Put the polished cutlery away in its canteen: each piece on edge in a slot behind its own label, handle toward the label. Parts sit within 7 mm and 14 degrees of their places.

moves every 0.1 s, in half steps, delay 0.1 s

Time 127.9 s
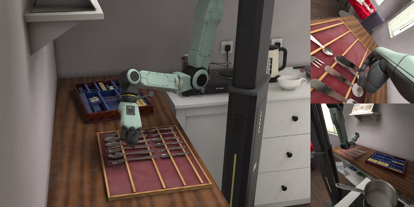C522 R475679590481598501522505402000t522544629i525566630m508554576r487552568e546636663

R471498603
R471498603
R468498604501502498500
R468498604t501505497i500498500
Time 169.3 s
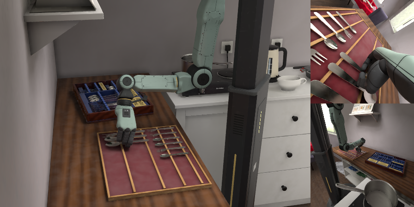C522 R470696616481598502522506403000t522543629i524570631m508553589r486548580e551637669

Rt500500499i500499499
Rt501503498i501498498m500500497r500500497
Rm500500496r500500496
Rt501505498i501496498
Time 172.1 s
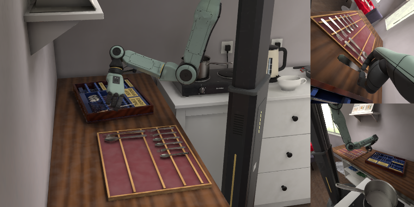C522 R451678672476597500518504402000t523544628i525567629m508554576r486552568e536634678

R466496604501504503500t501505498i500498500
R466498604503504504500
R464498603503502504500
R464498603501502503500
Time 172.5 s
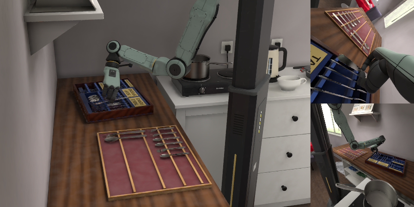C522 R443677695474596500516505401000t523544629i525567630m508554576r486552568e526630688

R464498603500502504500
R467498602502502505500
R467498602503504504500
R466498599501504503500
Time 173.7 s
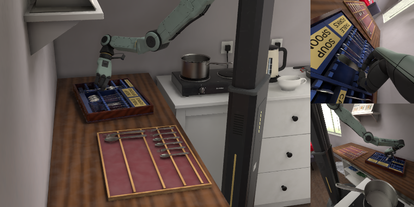C522 R428681739469595500512504401000t523544629i525567630m508554576r486552568e503607716

R501514498502502501500
R504528497504502502500
R503532499
R500526500t501503498i500498500
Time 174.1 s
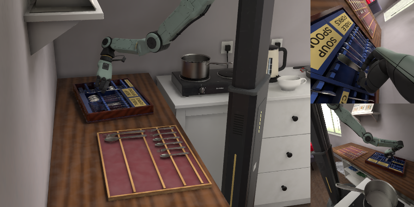C522 R429686739468595502511506401000t523544629i525567630m508554576r486552568e504608716

R500516500t500501499i500499500
R500510500t500499500i500501500
hold
R500502500t500499500i500502500
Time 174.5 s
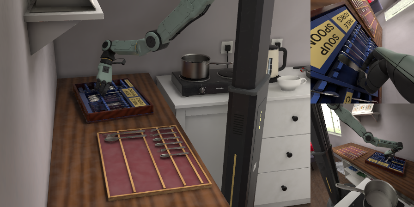C522 R428688739468595502511506401000t523543629i525568630m508554576r486552568e503607716

R499502502t500499500
Rt500497500i499504500m500500501r500500501
R498500504
R498498504i499504500
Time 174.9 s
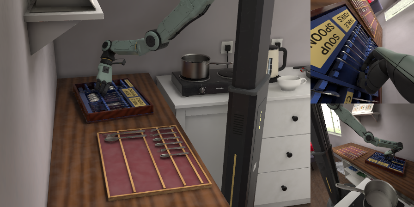C522 R428688739468595502511506401003t523541629i524571630m508554577r486552569e503606717

R498498504i500503500
R497498505500502500500i500501500
R497496505
R497494505i500499500m500499502r500499501
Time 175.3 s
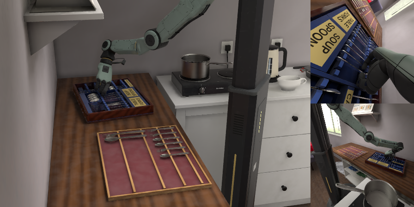C522 R428688741468595502510506401005t523540629i524573630m508554577r486552569e502605718

R498488504m500499506r500498505
R499484502m500500507r500499506
R502490501m500500507r500499506
R500496500m500500503r500499505
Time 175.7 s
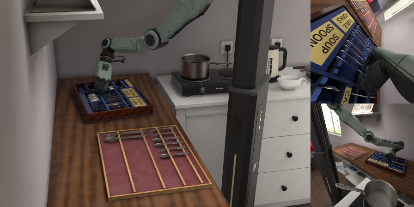C522 R428685741468595503510506401004t523540629i524573630m508553583r486550574e502606718

Rm500500503r500498504
Rm500500503r500499503
R501498498
R503480493r500500501
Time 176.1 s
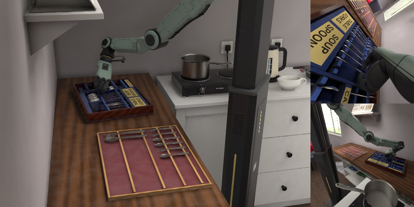C522 R428685741468595503510506401004t523540629i524573630m508553588r486549579e503606718

R506464483m500499502
R514472460501498498500
R523488438
R526496422499498497500i500500501
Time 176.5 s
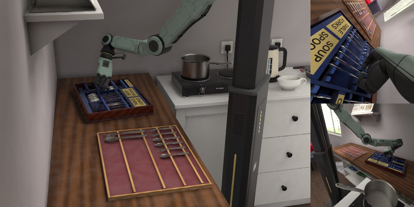C522 R431679733469595503511507401003t523540629i524573630m508552590r486549580e509615710

R529500412499498497500
R532502405500498496500
R534502401500496496500
R534502401499496497500t500499500i500501500
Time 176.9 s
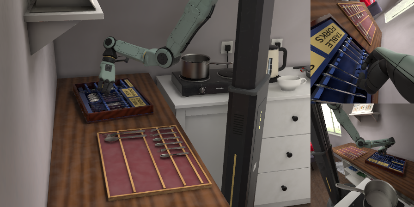C522 R438679712471596503513507401003t523540629i524573631m508552590r486549580e519625696

R535504404499498497500
R534504405500498496500
R532504405498496495500
R532504405
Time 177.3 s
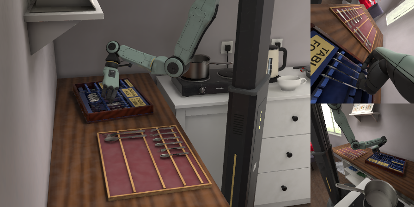C522 R444680694474596503515508401005t522539629i524574631m508552590r486549580e527631687

R533504403499498497500
R535504404499496497500
R535504404499496497500
R532504405499498497500
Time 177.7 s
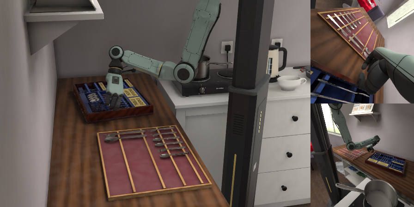C522 R453681669476597503518508402005t522539629i524574631m508552590r486549580e539635677

R532504405499498497500
R532506405497498496500
R532506405498496495500
R532506405t500499500i500501500
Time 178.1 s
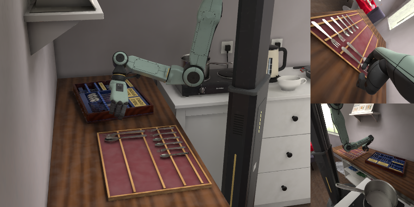C522 R460682650479598503519507402005t522539629i524574631m508552590r486549580e545636673

R531508406499498497500
R529514416499498497500
R522520435498498499500
R513524459498498499500
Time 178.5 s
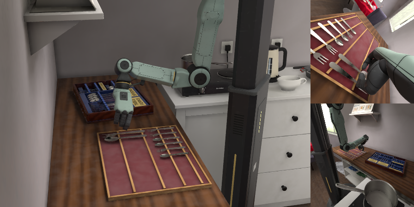C522 R467685629481598504521508403006t522538629i524575631m508552590r486549580e550637670

R504524482
R500518496
R499508502
hold
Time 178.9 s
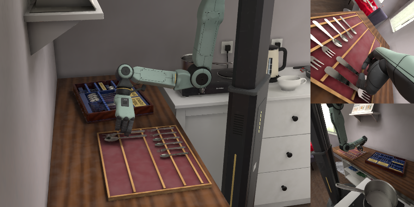C522 R468689627481598503522507403006t522538629i524575631m508552590r486549580e551637670

hold
hold
R499518502498500499500
R498534504496500498500t500501500i500499499
R496532503
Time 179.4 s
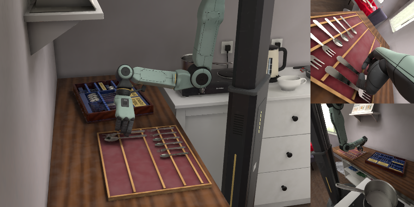C522 R468690627481598503522507403006t522538629i524575631m508552590r486549580e551637670

R497522501t500502500i500498500
R500516500t500502499i500498499m500500499
R502510501t500501500i500499500m500501500
R502506501i500499500
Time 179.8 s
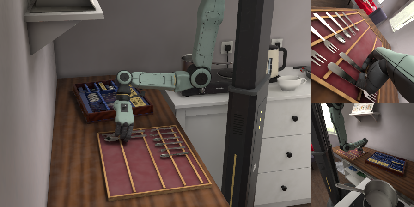C522 R467696627482598501522505403003t523540628i524573630m508552589r486549580e551637670

Rt500502499i500497499m500500497r500500498
Rt499500500i500499500m500499500r500499500
Rt500502499i500498499m500500499r500500499
Rt500503499i500497499m500500496r500500496
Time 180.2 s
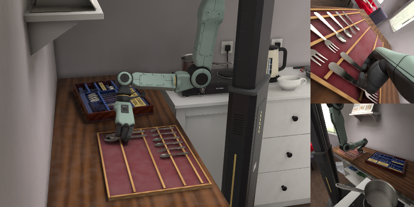C522 R467697628482598501522505403001t522541628i524571630m508552588r486548579e551637670

Rm500500496r500500496
Rt500499501i500501501m500500502r500500502
Rt500501500i500500501m500500504r500500503
Rt500503499i500498499m500500499r500501499
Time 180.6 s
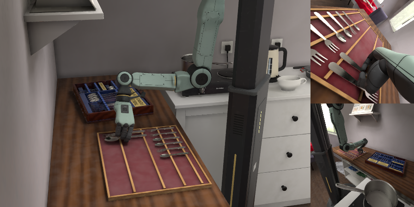C522 R467697628482598501522506403000t522542628i524570630m508552587r486548577e551637670

Rr500500496
Rt501504499i501496499m500500496
Rm500500496r500500497
Rm500500496r500501497
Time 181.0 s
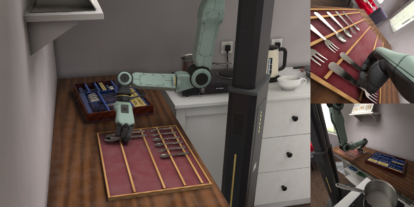C522 R467697628482598501522506403000t522543628i525569630m508552584r486548574e551637670

Rm500500496r500501497
R500500500i500496498m500500496r500501497
R500498500m500500496r500501497
R500496500
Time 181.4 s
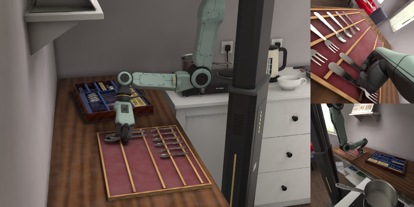C522 R467697628482598502522506403000t522543628i524569630m508552579r486550571e551637670

R500494500t500504499m500501498r500501498
R500492500
R500492500
R500484500
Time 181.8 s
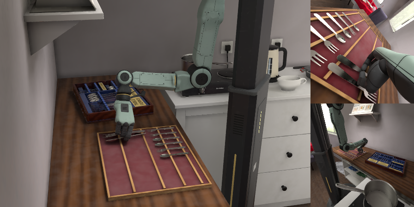C522 R467695628482598502522506403000t522544629i525567629m508553576r486551568e551637670

R499468502
R495450515
R487436536t501504498i500498500m500501500
R479440559501502503500
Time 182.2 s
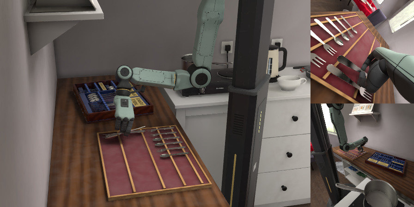C522 R467687630481598501522505403000t522544629i525567629m508553576r486551568e549637670

R470460581500504504500
R466480595
R466490599501502503500
R466496599502504505500
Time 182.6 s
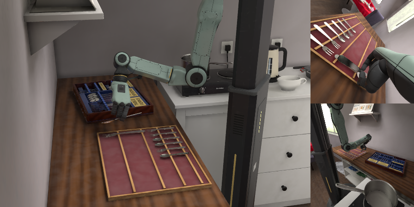C522 R460679648479598501520505402000t522544629i525567630m508554576r486551568e545636673

R466498599502504505500
R466498599503502504500
R464496598505502504500
R464498598504504506500
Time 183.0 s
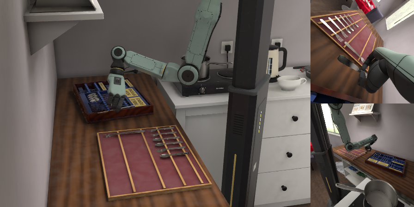C522 R453678670475597502518506402000t522544629i525567630m508554576r486551568e537635678

R466498599
R466498599503502504500
R466498599502504505500
R466498599502504505500
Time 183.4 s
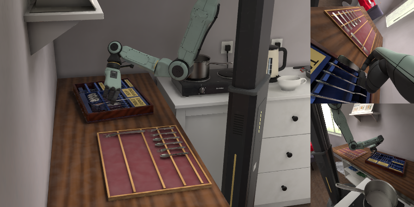C522 R445678692472596503515507401000t522544629i525567630m508554576r486551568e528631686

R466496599502502505500
R467498597502502505500
R465498596502504505500
R465498596503504504500
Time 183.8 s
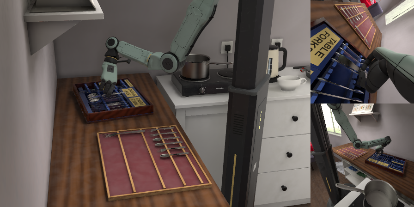C522 R437677714468595503513508401000t522544629i525567630m508554576r486551568e518625698

R467498597503502504500
R468498595502502505500t501505497r500501499
R470498592502504505500
R475506577503504504500
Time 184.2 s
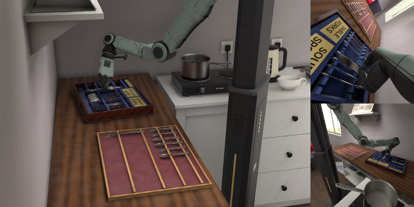C522 R429677735465594504511508401000t522544629i525567630m508554576r486551568e508613712

R482518551503502504500
R491522524
R497512507
hold
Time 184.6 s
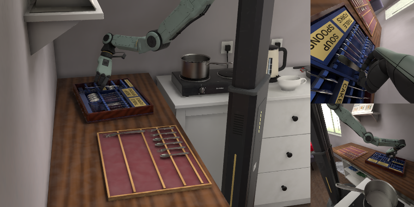C522 R426681745464593505509509401000t522544629i525567630m508554576r486552567e504607718

hold
hold
R500512500502500501500
R500526500
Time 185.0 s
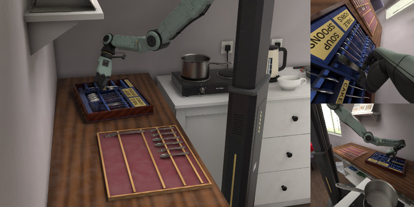C522 R426681745463593506509510401000t522544629i525567630m508554576r486552567e504607718

R500530500
R500524500t501504498i500499500
R500518500t500501499
R500512500t500499500i500501500
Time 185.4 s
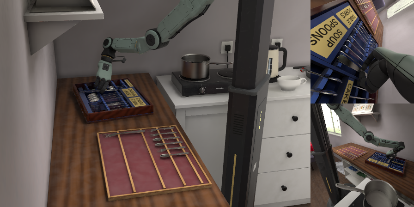C522 R426687745463593506509510401000t522544629i525568630m508554576r486552567e503605719

hold
Rt501498500i500501499
R499502502t501498501
Rt501496501i500503500
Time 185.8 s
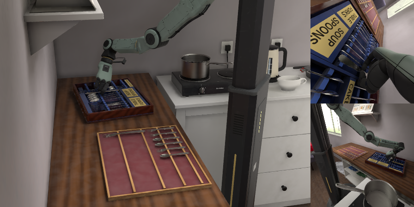C522 R426688745463593506509511401000t522543628i525569630m508554576r486552567e502605719

R498502504
R498502504t500498500i500503500
R498500504
R497498505i499502500
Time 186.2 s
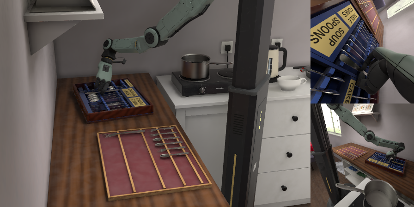C522 R426688746463593506509510401004t522540629i525571630m508554576r486552567e502604720

R497496505
R497494505
R498488504i500499500
R498482504
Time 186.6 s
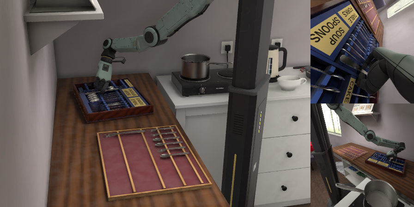C522 R425687747463593506509510401005t522540629i524573630m508554576r486552567e501603721

hold
R502496501i500499500
Rm500500501r500500501
R500500500m500499502r500499502
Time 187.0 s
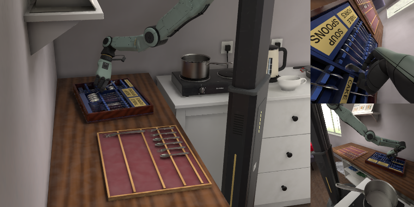C522 R425685748463593506509510401005t522540629i524573630m508554576r486552567e502603721

hold
hold
Ri500499500
hold
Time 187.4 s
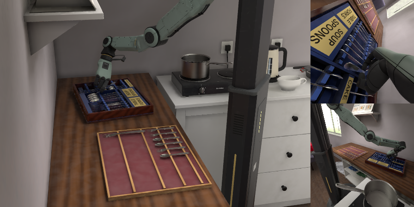C522 R425685748463593506509510401004t522540629i524572630m508553578r486551569e502603721

hold
hold
R501502498502494501500t500499500i500501500
R502506496504488502500
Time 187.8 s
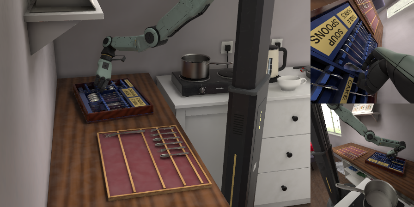C522 R425685748463593506509510401004t522540629i524572630m508553578r486551569e502603721

R500508496505486503500
R500508496505488503500t500501500m500499511r500497511
R502508496502490501500m500500508r500499507
R501508498500494500500m500500508r500499507
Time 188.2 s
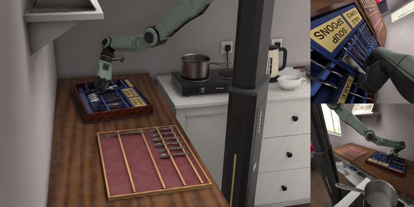C522 R425687747461592506519514403004t522539629i524573630m508552584r486549575e501602720

Rr500500503
R500500500m500500502
Rt500501500i500499500m500500502
Rt500505500i500496500
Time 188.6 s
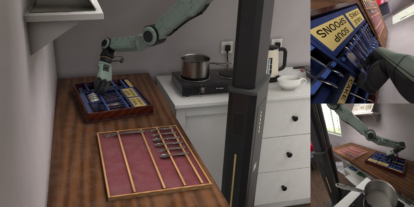C522 R425687747461592505521514403004t522540629i524573630m508553588r486548579e500602721

hold
Ri501495500
Rt500503500i500501500
Rt500503500
